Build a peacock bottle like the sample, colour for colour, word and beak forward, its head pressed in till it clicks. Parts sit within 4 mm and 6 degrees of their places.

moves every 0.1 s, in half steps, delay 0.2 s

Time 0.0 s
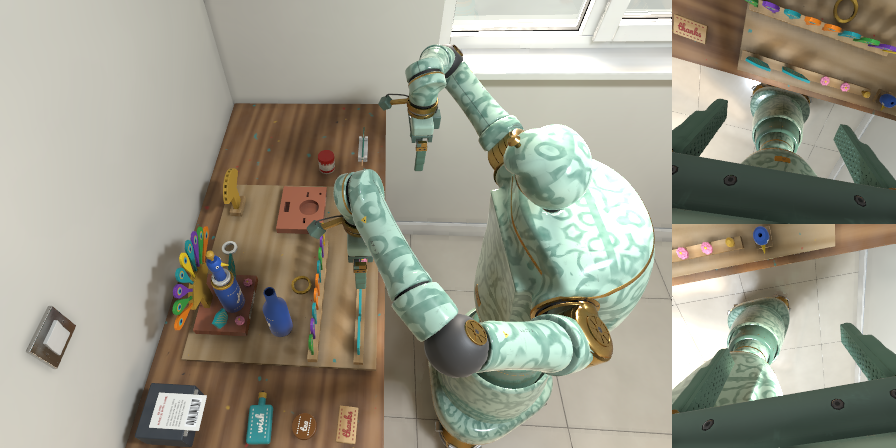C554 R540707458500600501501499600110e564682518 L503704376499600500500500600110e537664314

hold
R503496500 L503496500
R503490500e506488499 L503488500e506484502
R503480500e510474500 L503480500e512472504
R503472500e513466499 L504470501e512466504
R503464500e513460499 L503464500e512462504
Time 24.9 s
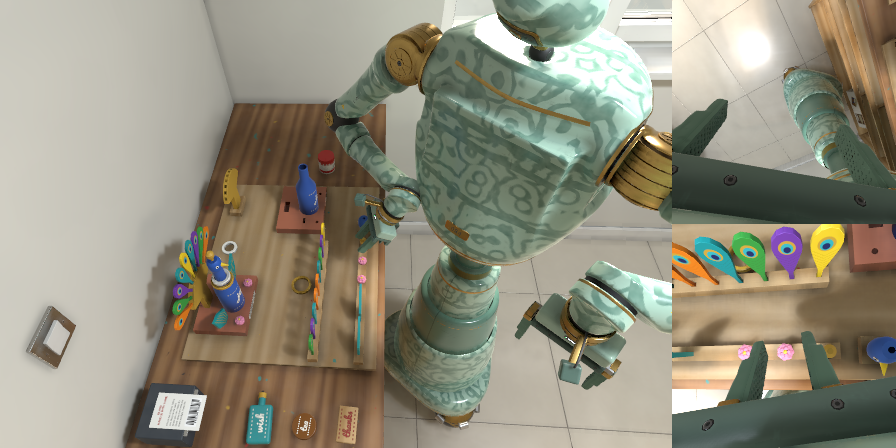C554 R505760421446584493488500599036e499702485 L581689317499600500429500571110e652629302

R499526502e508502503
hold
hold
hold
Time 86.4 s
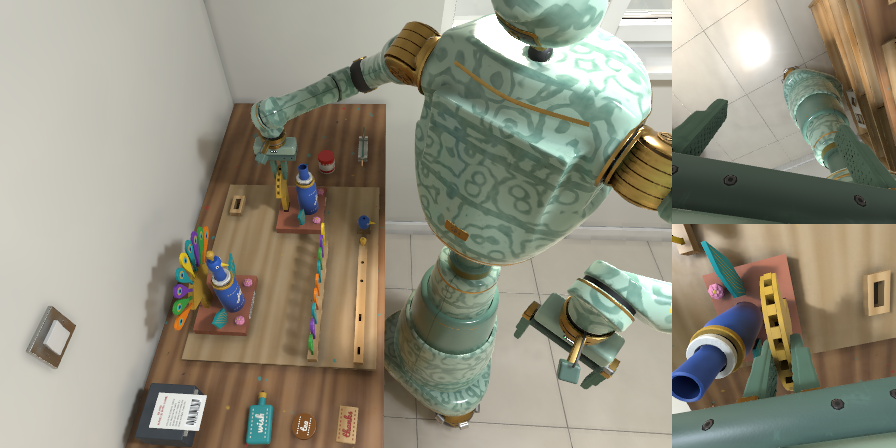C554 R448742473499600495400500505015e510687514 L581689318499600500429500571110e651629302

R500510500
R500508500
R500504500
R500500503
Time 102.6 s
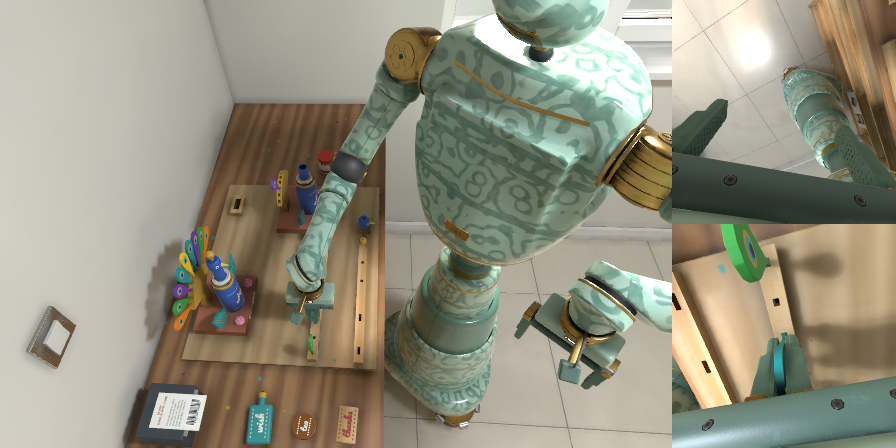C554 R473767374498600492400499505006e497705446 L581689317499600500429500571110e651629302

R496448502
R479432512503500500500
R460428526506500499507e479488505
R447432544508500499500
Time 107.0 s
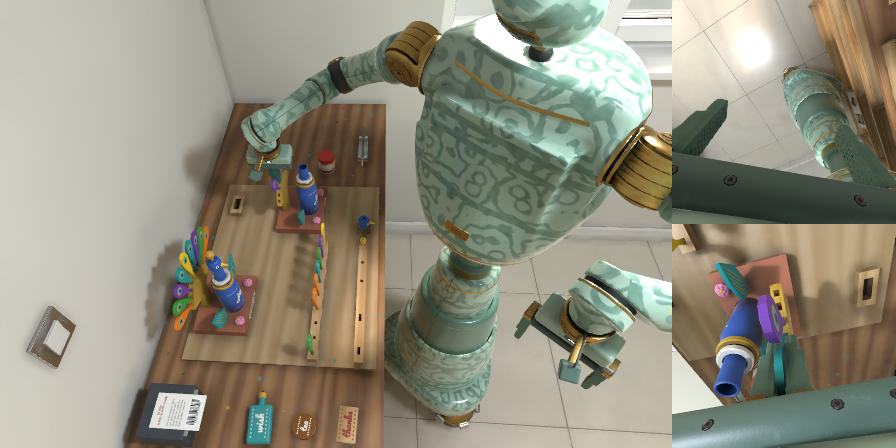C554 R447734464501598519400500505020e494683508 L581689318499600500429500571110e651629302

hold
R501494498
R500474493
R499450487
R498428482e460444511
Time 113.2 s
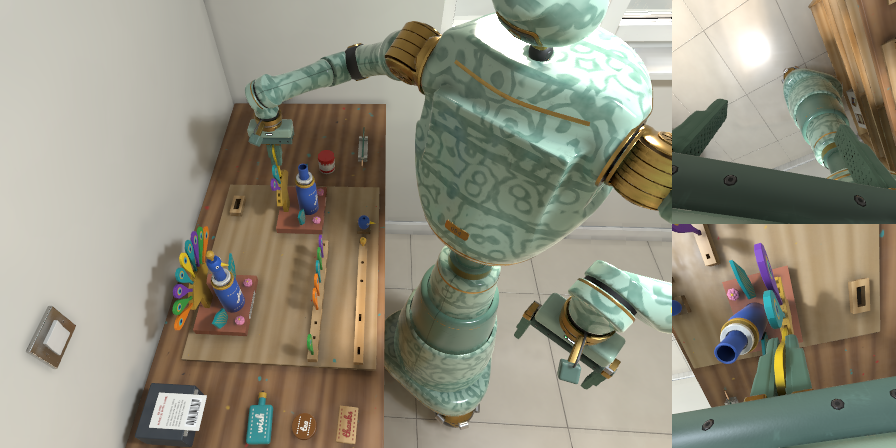C554 R447726471499600493400500505006e505680517 L581689318499600500429500571110e651629302

R500510500
R502508501
hold
hold
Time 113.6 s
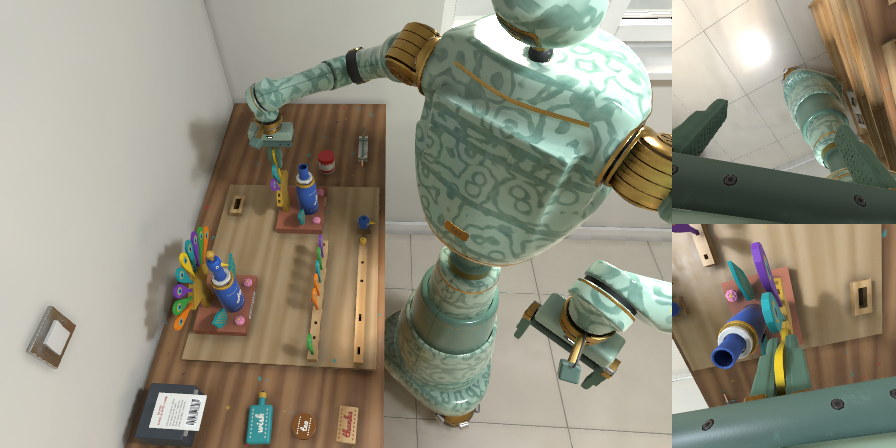C554 R447728470499600493400500505006e506682516 L581689318499600500429500571110e651629302

hold
R500508500
R500516500
R500522500
R500522500
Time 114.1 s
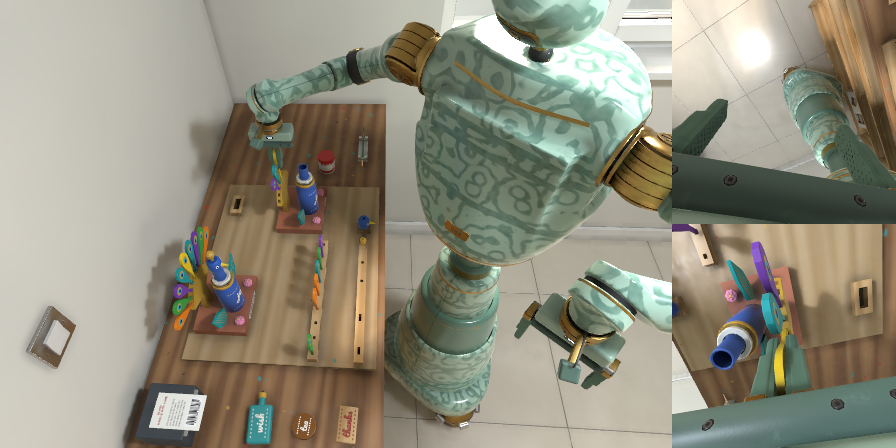C554 R447730470500600493400500505006e506683516 L581689318499600500429500571110e651629302

hold
R500504500502500501514
hold
hold
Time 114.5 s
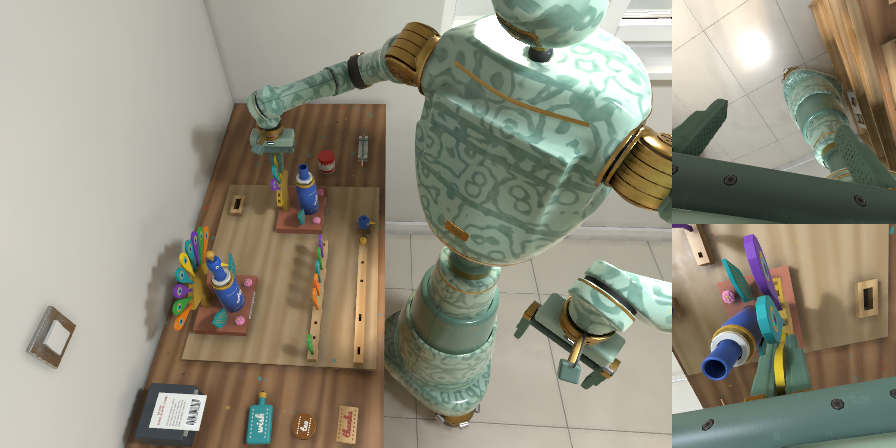C554 R447733470499600493400500505008e507684515 L581689318499600500429500571110e651629302

hold
R502494501
R502474501
R500448500e487472515
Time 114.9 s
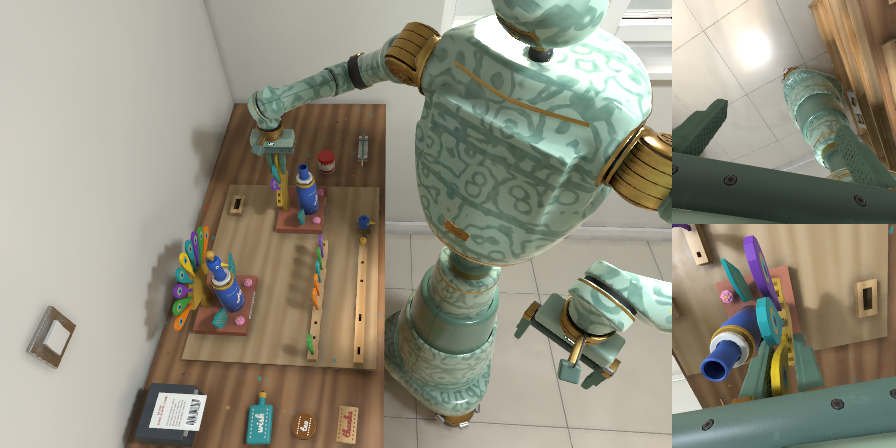C554 R447733470499600493400499505020e507684515 L581689318499600500429500571110e651629302

R500426500e479456519
R502416494e474446523
R513432468
R525460440
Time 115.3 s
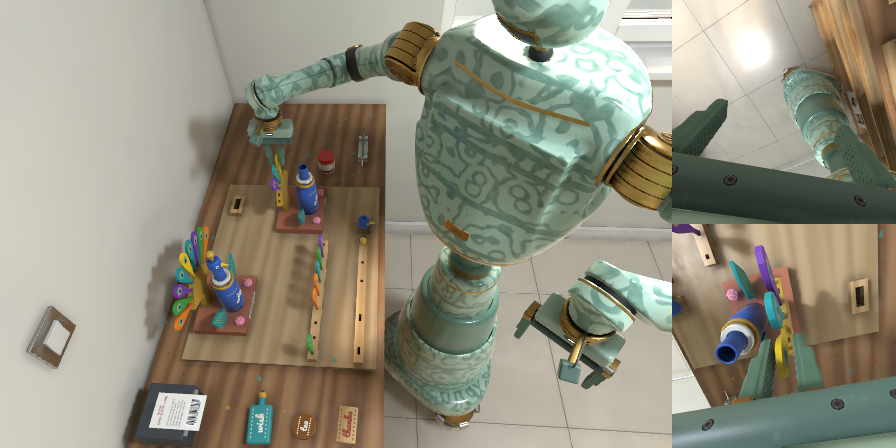C554 R448718470499600494400499505020e503675519 L581689318499600500429500571110e651629302

R534486416
R538506404498500499500
R539524403e446486472
R539538405498500499503e444494461
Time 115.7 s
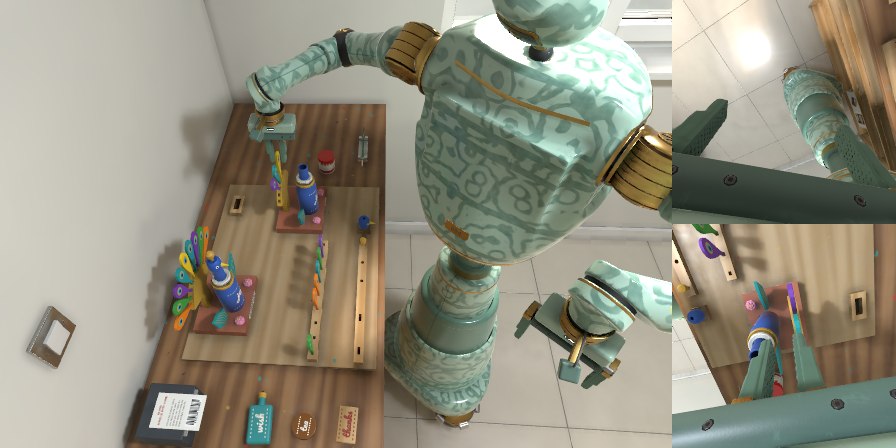C554 R454713456499600494400499505020e493667518 L581689318499600500429500571110e651629302

R538546412e450510453
R535552415e467542443
R535556412e485574434
R534556409e500588424
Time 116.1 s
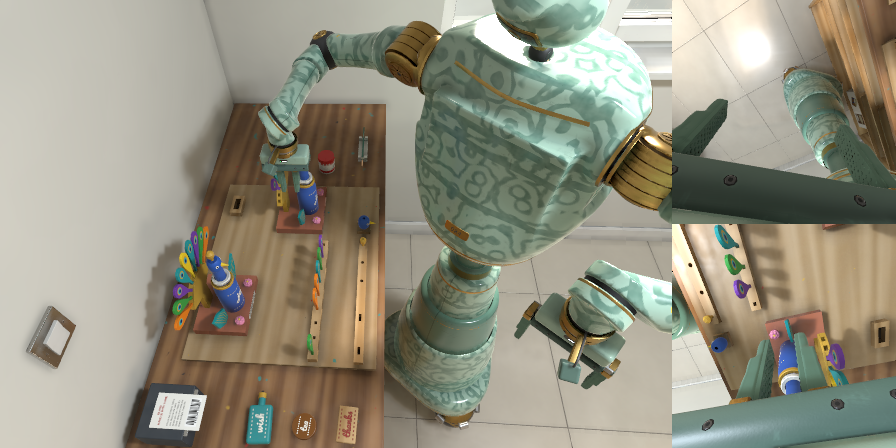C554 R463724434499600494400500505023e482670507 L581689318499600499429500571110e651629302

R536556410497500500500e509588418
R536554410e516580418
R535556415e523570418
R531556424e527560426
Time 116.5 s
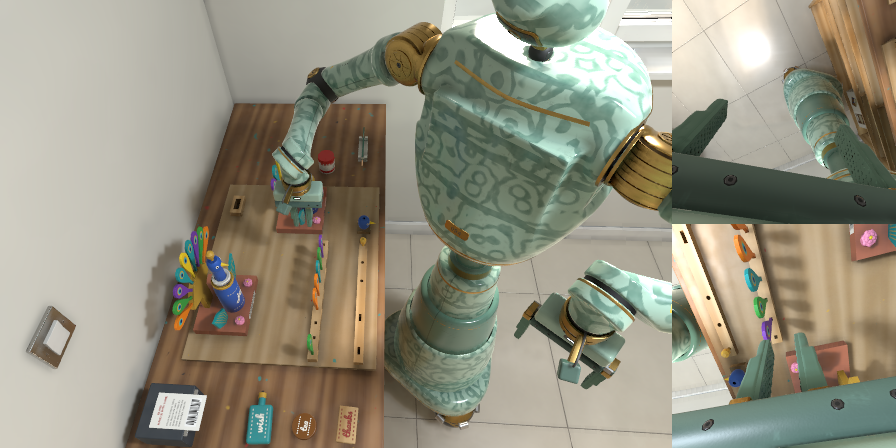C554 R470735418499600493400500506023e484688490 L581689318499600500429500571110e651629302

R520552451
R508544481
R502526497
hold
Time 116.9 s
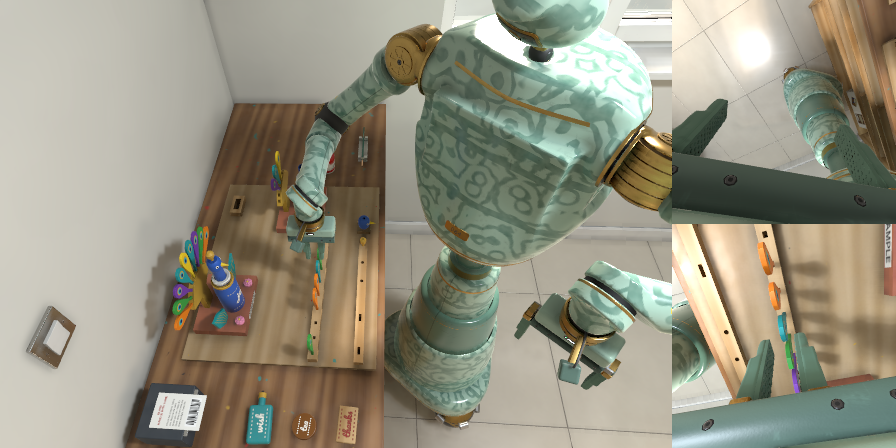C554 R475747404499600493400499506023e489697479 L581689317499600500429500571110e651629302

hold
hold
hold
hold
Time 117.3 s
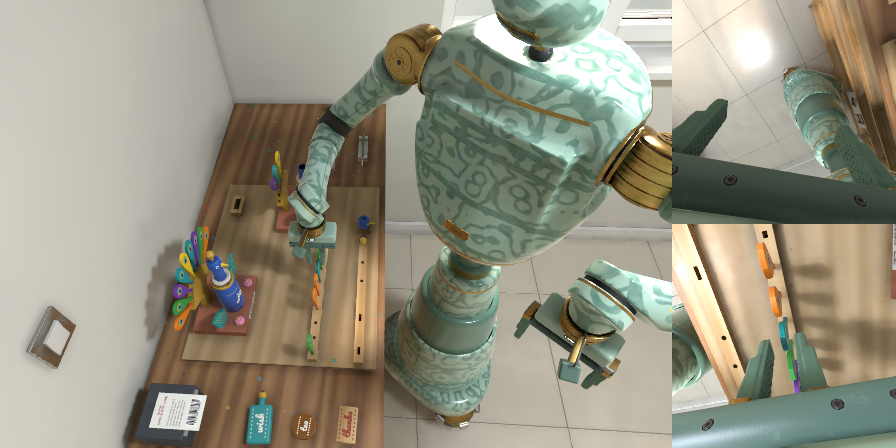C554 R475748404499600492400499506023e489698479 L581689318499600500429500571110e651629302

Re527522492
R501500498e554542482
Re567546474
R502500501e569542468
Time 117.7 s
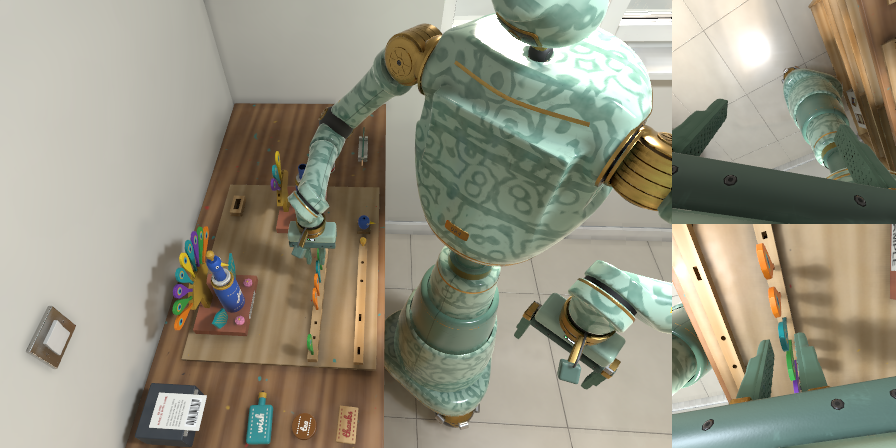C554 R475748404499600492400500506023e495702477 L581689318499600500429500571110e651629302

Re571540462
Re573536456
Re570528452
R503502500e546516466
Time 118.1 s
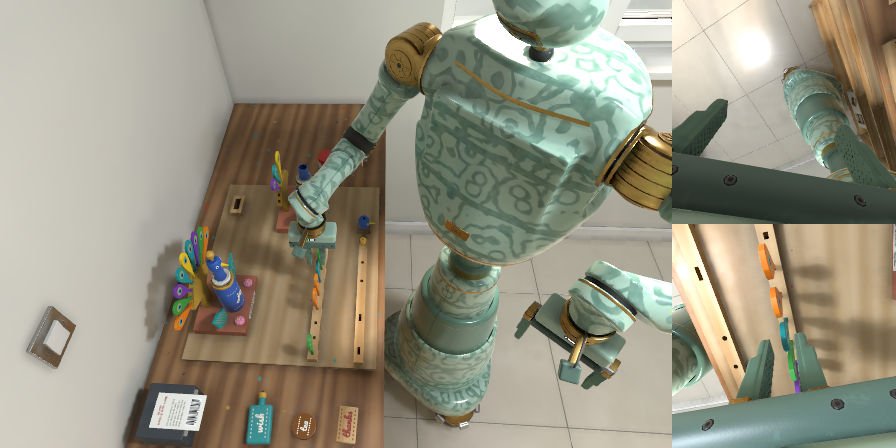C554 R475748404499600492400500506023e510711469 L581689318499600500429500571110e651629302

Re519506487
hold
hold
R500498500
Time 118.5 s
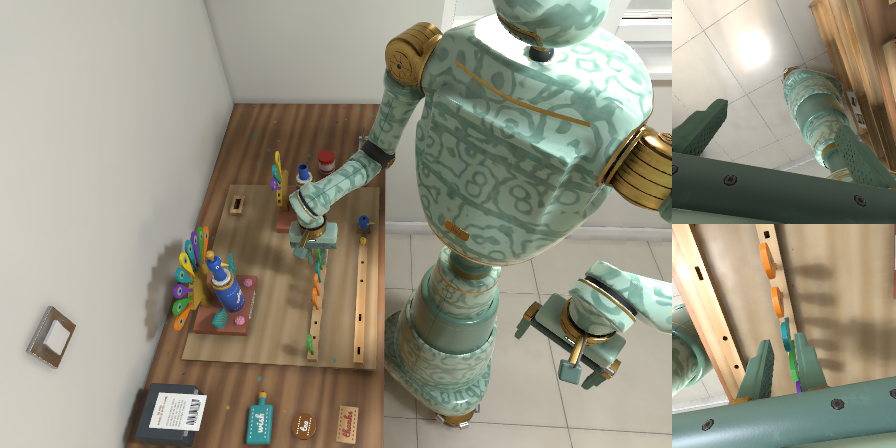C554 R476748404499600492400499506023e517713465 L581689317499600500429500571110e651629302

R500500500
R500516500
R500534500
R499552502
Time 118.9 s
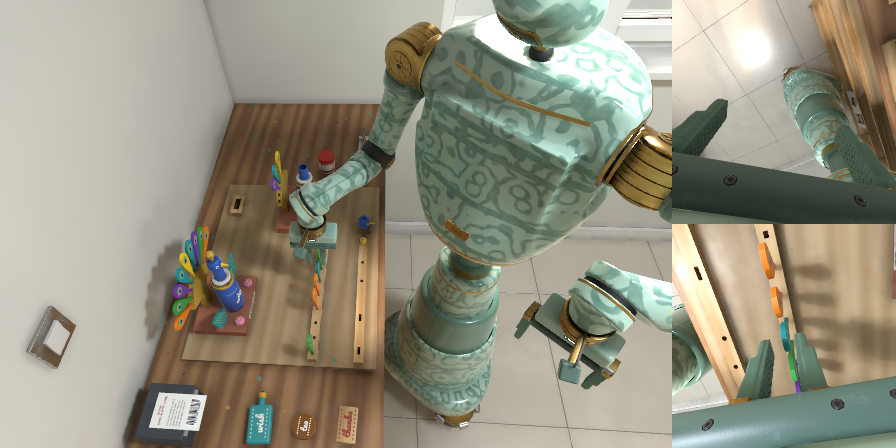C554 R475750404499600492400499506023e516713465 L581689317499600500429500571110e651629302

R499564502
R500560500
R500546500
R500526500
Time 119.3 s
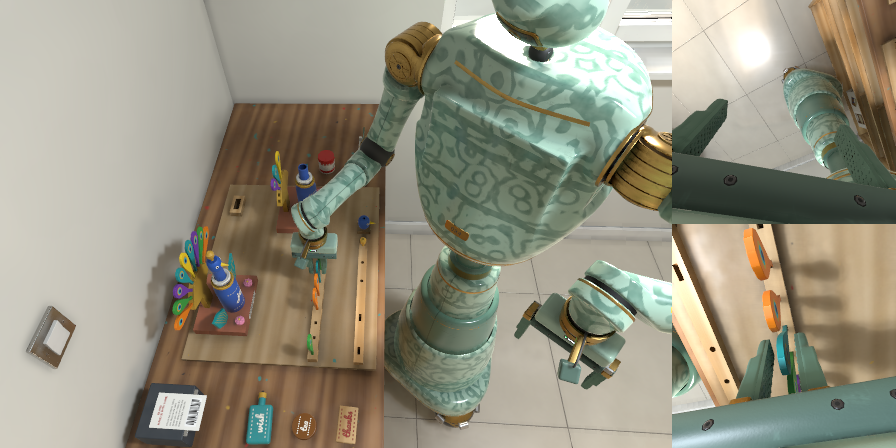C554 R475763404499600493400499506023e516713467 L581689318499600500429500571110e651629302

R500510500
R500502500
hold
hold
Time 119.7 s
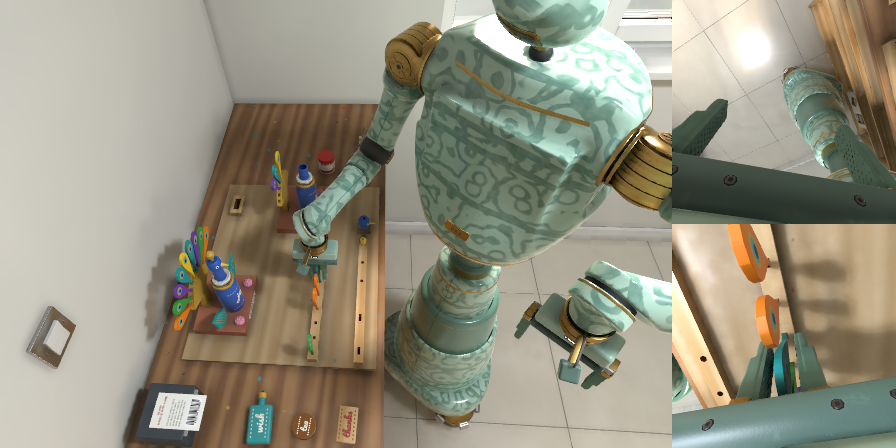C554 R475766404499600492400499506023e516712468 L581689318499600500429500571110e651629302

R500500500500500500484
hold
hold
hold
R502484501500500500497
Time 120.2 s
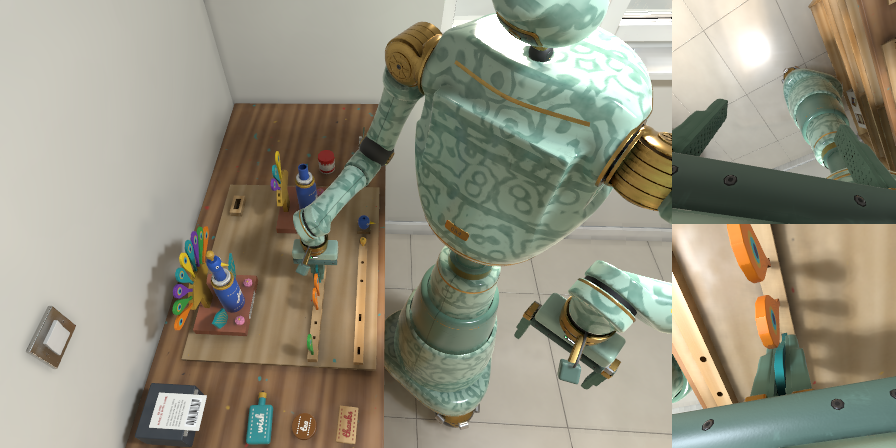C554 R475766404499600492400499506006e516712468 L581689318499600500429500571110e651629302

R502460501
R488440506
R470430515497500500507
R455432529494498501500
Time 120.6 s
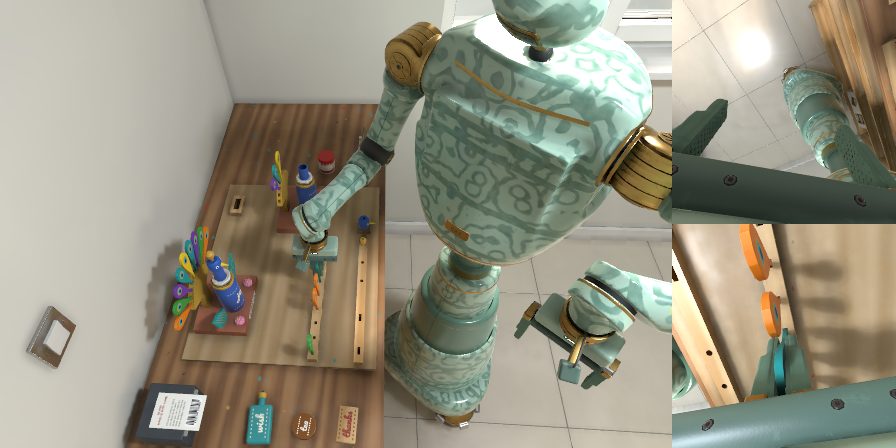C554 R473757405498600492400499506005e515712468 L581689317499600500429500571110e651629302

R445436544493500500500e473490520
R450442560491500499500e478488536
R466450576493500500500e489484558
R481456587493500500500e501480572
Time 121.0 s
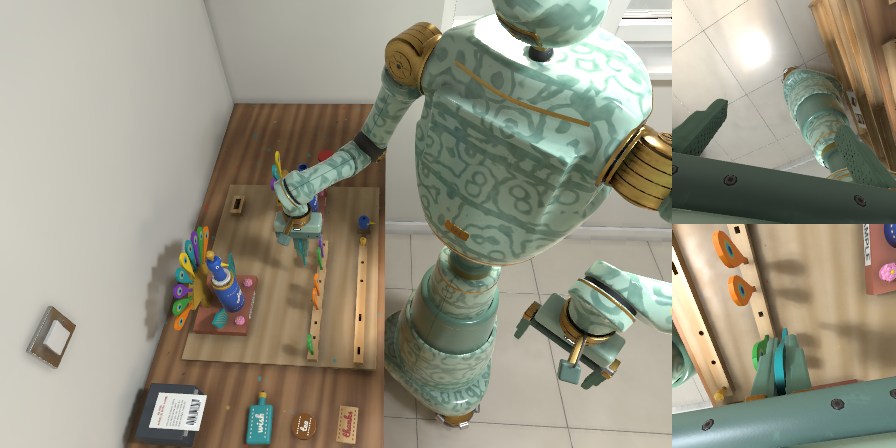C554 R463744414498599487400499506006e510710473 L581689317499600500429500571110e651629302

R490460591493500500500e510478576
R493462593493500500500e516476575
R492462592493500500500e518474571
R492462592493500500500e520472565
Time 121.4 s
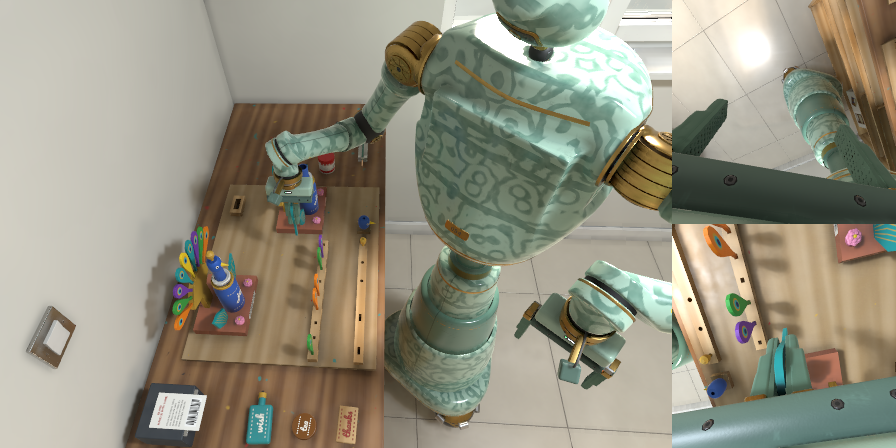C554 R460734436498598480400499505006e512705489 L581689318499600500429500571110e651629302

R492462592493500500500e522472559
R492460592493500500500e521472554
R492462595493500500500e520470551
R492462595493500500500e521470547
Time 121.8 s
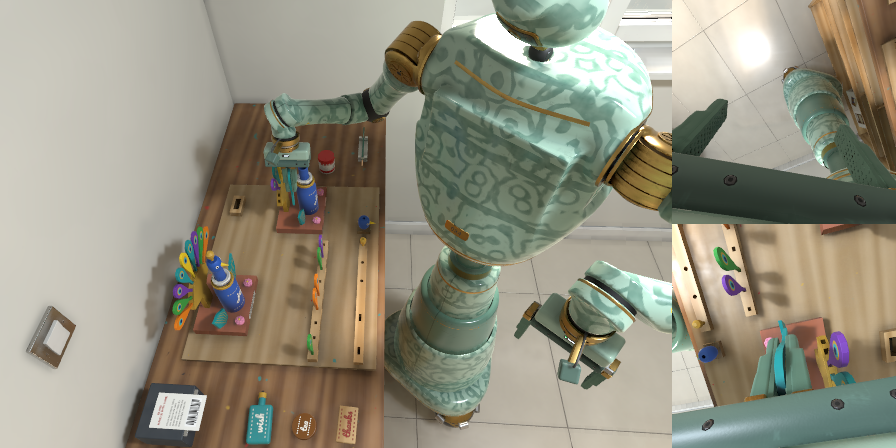C554 R458726454498597475400499505006e517699502 L581689318499600500429500571110e651629302

R492462592493500500500e517468541
R486468586494500501500e509472533
R477478579494500501500e498480520
R467500555496500499500
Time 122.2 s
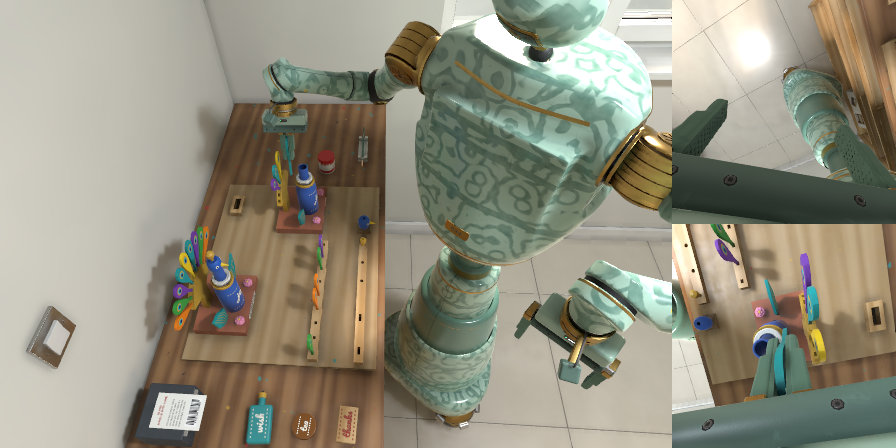C554 R456718474498595469400500505006e520693511 L581689318499600500429500571110e651629302

R460530519
R466544496
R484544489
R498530489
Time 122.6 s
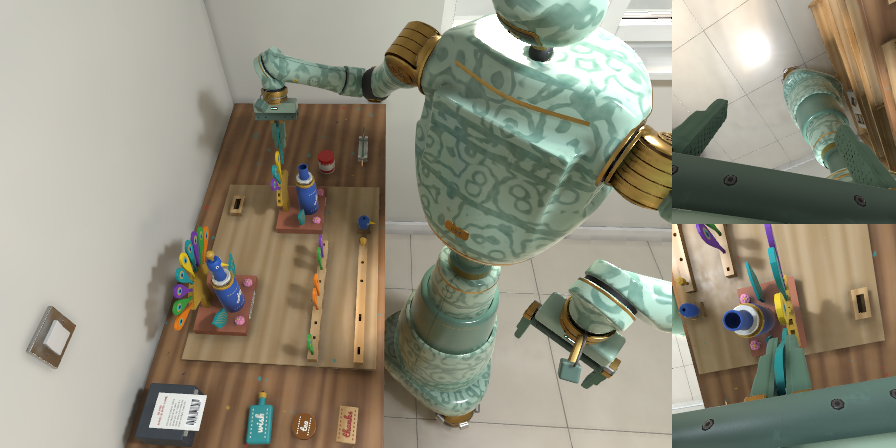C554 R448723480499594467400500505006e516694509 L581689318499600500429500571110e652629302

R502514494e504516481
hold
hold
hold
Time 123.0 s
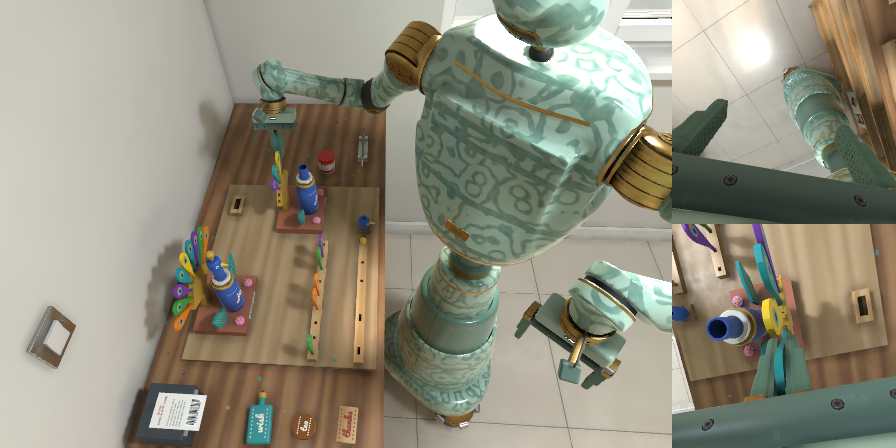C554 R448726479498595467400500505006e517698504 L581689318499600500429500571110e651629302

hold
R501502498
R501506498
R501510498500502500500
R501510496
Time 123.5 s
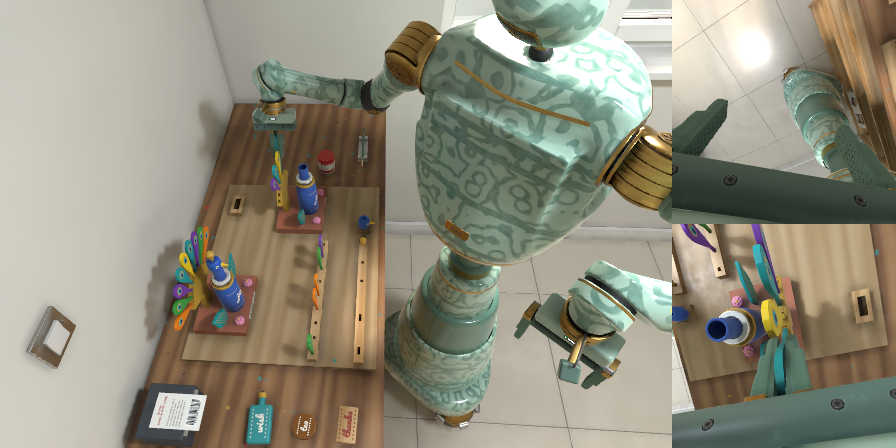C554 R448727479498595468400500505006e517698504 L581689318499600500429500571110e651629302

R500506497
hold
hold
R501508498
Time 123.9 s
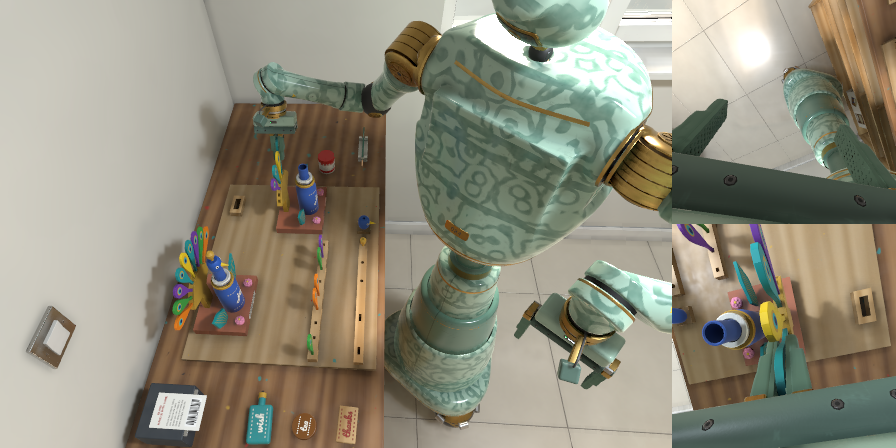C554 R448728478498595468400500506006e517699503 L581689318499600500429500571110e651629302

R501516496
R500520493
R500520493
R500512497
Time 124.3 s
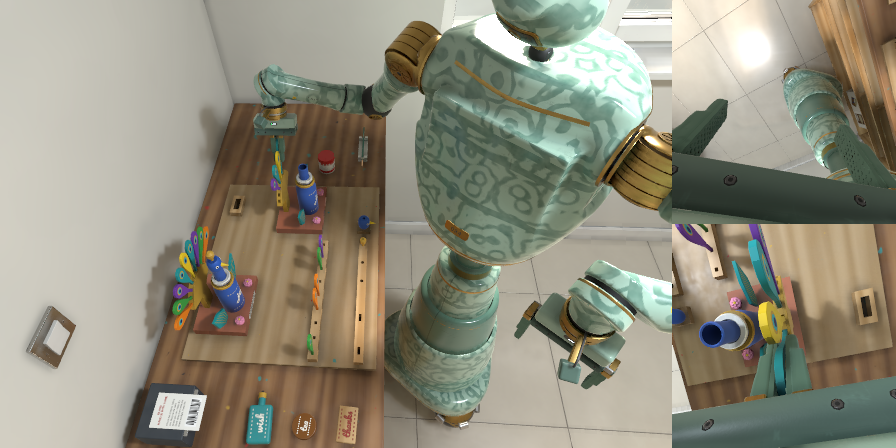C554 R448731477498595468400500506006e518701500 L581689318499600500429500571110e651629302

R500504500500500500514
hold
hold
hold
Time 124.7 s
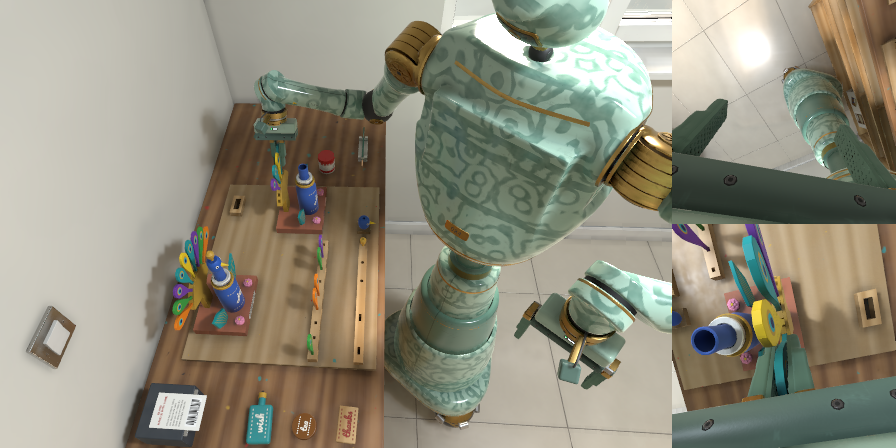C554 R448733477498595468400500506020e518702499 L581689318499600500429500571110e651629302

R502496501
R500476507e497490515
R500450514e492474536
R501428520e489454558
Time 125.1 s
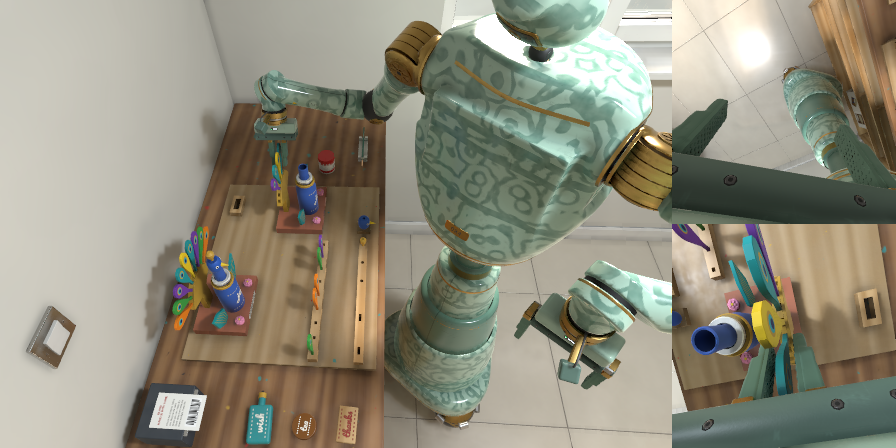C554 R448732477498595468400500506020e517701500 L581689318499600500429500571110e651629302

R505418518500498500500e489442565
R515432489504498501500e493452549
R529458452508500499500e497470529
R539480427511500498500e494482515
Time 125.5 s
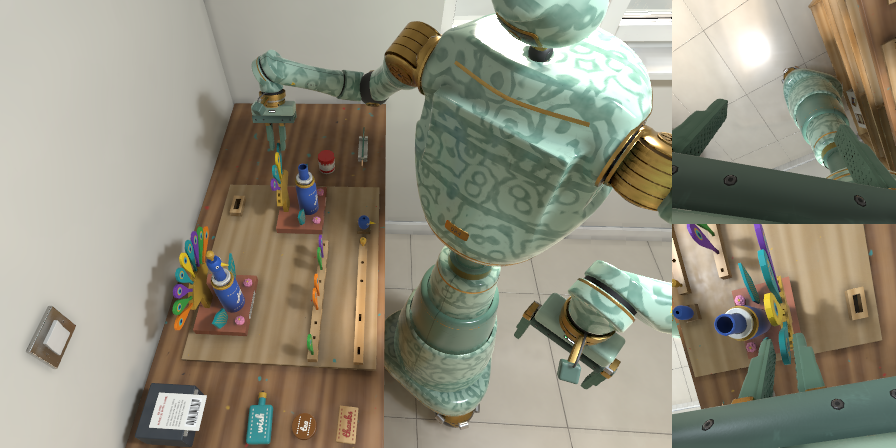C554 R448717480498595469400499505020e515690512 L581689318499600500429500571110e651629302

R544494413511500498500e488488506
R543506411511500498500e478492500
R543516411513500499500e467494494
R541530414513500499500e461500485
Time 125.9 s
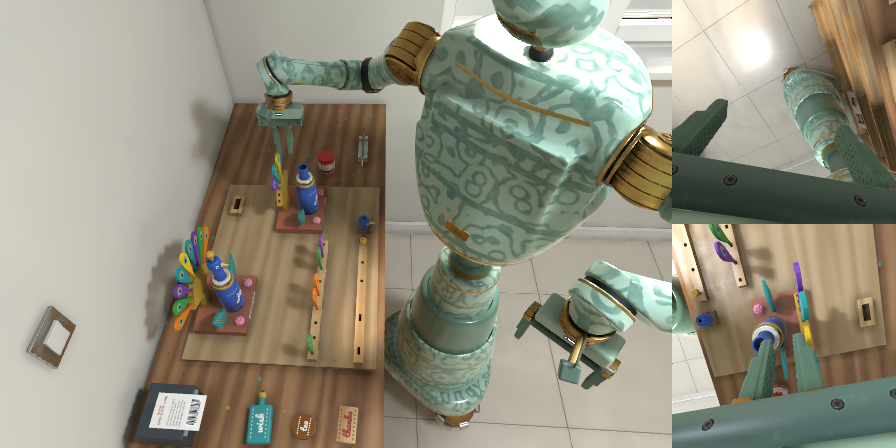C554 R458714461498598478400499505020e512687514 L581689317499600500429500571110e651629302

R539542417513500499503e461508472
R537554423513500499500e466520461
R533562428511500498500e474532453
R534568431511500498500e483540444
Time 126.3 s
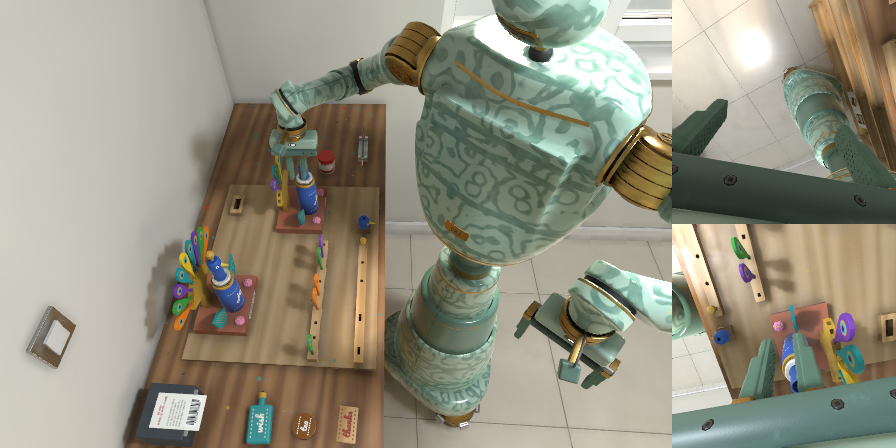C554 R466721446498599488400499505023e504688509 L581689318499600499429500571110e651629302

R531570434512500501500e493546437
R529572437512500501500e505550433
R527570443510500500500e514548434
R517558465e523534457
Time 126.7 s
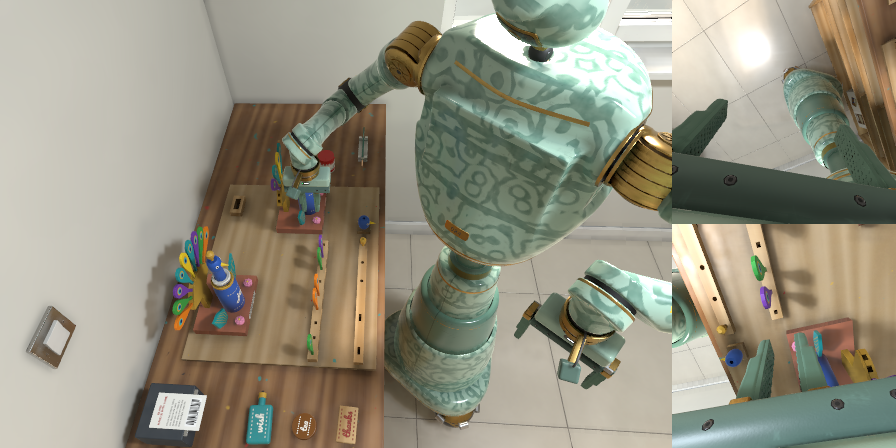C554 R474736431499600497400499506023e502698496 L581689318499600500429500571110e651629302

R506542487e524520480
R501522498
hold
R500500500500500500500
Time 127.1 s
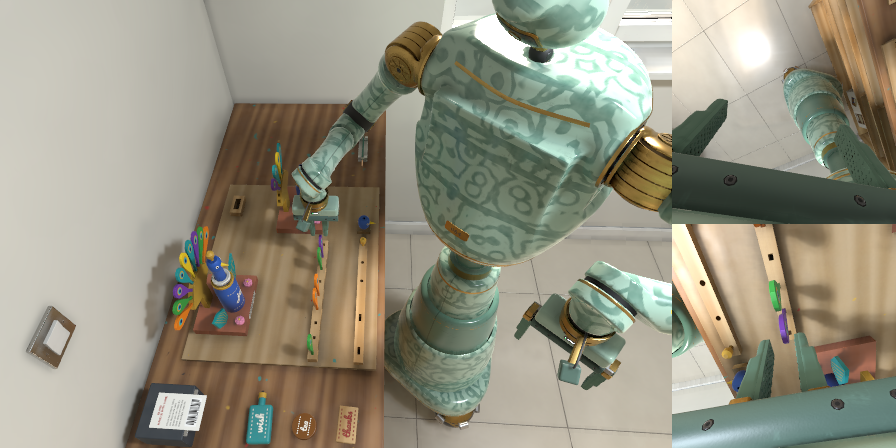C554 R477748425499600501400499506023e506703490 L581689317499600500429500571110e651629302

hold
R500502500
R500516500
R500536500
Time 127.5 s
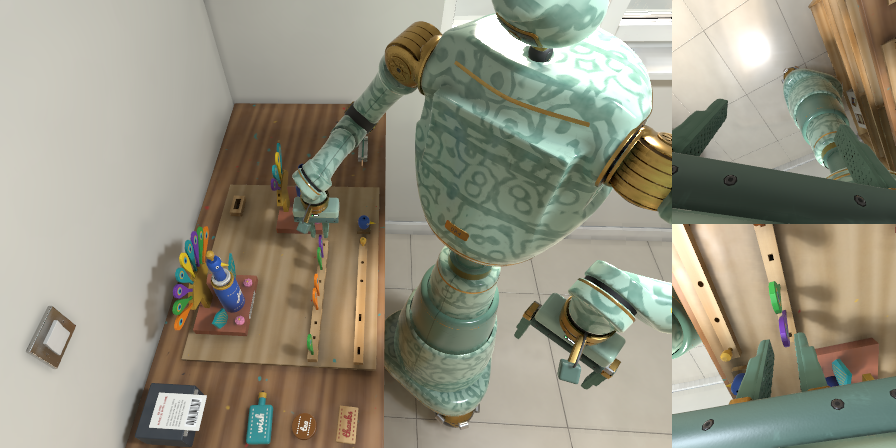C554 R477748425499600501400499506023e506703490 L581689317499600500429500571110e651629302

R500554500
R500564500
R500560500
R500548500
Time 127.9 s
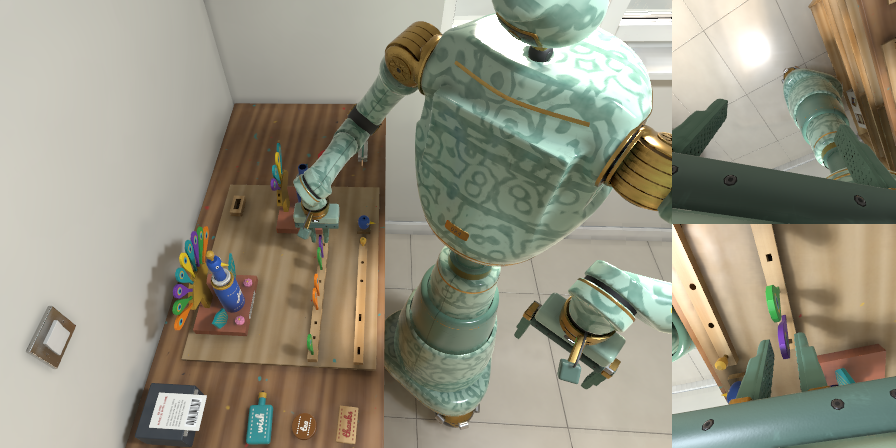C554 R477759425499600501400499506023e510705488 L581689318499600500429500571110e651629302

R499528502
R500510500
hold
hold
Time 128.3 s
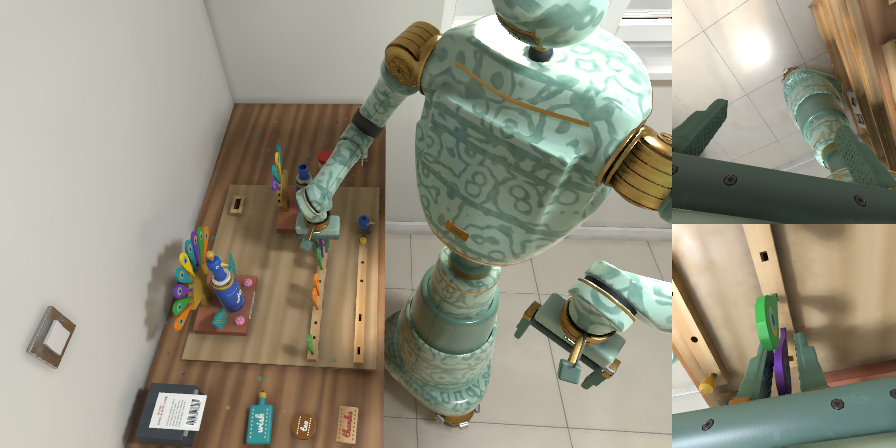C554 R477766425499600501400499506023e511706488 L581689318499600500429500571110e651629302

R500500500502500501484
hold
hold
hold
